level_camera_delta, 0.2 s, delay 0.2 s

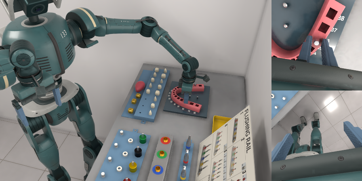R -311 553 610, 0 100 0, -67 0 -75, 110. L 235 867 1026, 1 100 0, -30 0 -95, 21. Base. Camera 923, -2 62 79, 100 3 0

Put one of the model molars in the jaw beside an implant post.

L484459541500481498508 B500500500
